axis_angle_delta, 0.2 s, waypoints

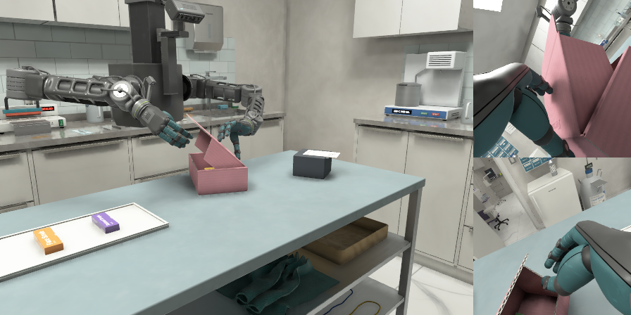R 499 -438 174, 57 58 -58, 66 -74 -9, 13, tips 15 32 124, 21 60 125, 4 60 125, -12 58 122. L 528 -238 106, 29 -73 -62, 21 68 -71, 96, tips 15 12 123, 21 -99 126, 4 -106 125, -13 -107 121. Base. Camera 1095 -1265 356, -45 86 -24, 89 46 -1

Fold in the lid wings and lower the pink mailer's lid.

right position: -2.5 -0.3 1.9; rotation: -0.53 0.12 0.84 10.2; gripper: 0.7; thumb: 0.0 0.3 0.0; index: 0.0 -0.4 0.0; middle: 0.0 -0.4 0.0; ring: 0.0 -0.6 -0.1
left position: -0.1 -0.2 -0.4; rotation: 0.96 -0.28 0.00 3.3; thumb: 0.0 0.0 0.0; index: 0.1 0.5 0.1; middle: 0.0 0.1 0.0; ring: 0.0 0.0 0.0
base: 0.0 0.0 0.0
